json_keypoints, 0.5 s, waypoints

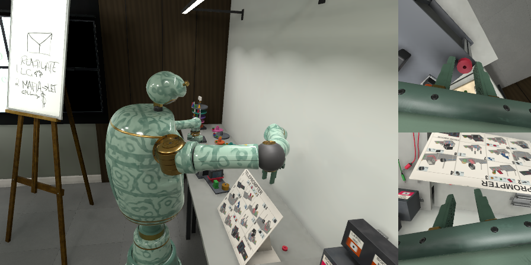R 488 -194 359, 0 0 -100, -20 98 0, 34. L 428 606 155, 0 0 -100, -54 84 0, 34. Base. Camera -153 -986 919, 34 88 -35, 94 -34 4
{"right": {"points": [488.4, -193.9, 479.1, 493.4, -220.2, 359.0, 482.6, -167.1, 359.2]}, "left": {"points": [428.0, 605.9, 275.5, 413.2, 628.5, 155.5, 442.4, 583.4, 155.4]}, "base": [0.0, 0.0, 0.000]}

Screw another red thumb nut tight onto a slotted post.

{"right": {"points": [488.5, -194.1, 479.1, 493.4, -220.4, 359.0, 482.6, -167.2, 359.1]}, "left": {"points": [428.2, 606.5, 275.6, 412.2, 611.8, 155.6, 443.1, 600.9, 155.5]}, "base": [0.0, 0.2, 0.000]}
